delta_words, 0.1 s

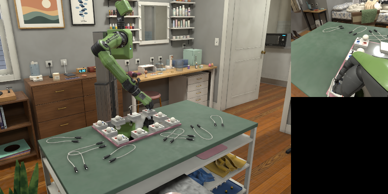R 18 526 1487, 25 82 51, 72 19 -66, 7, tips 16 31 125, 17 59 125, 7 45 63, -10 43 55. Base. Camera 1415, -1 29 96, 100 2 0

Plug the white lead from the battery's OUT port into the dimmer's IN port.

R right 0 open 5t499497499i499506500m500499504r500497506 B500500500
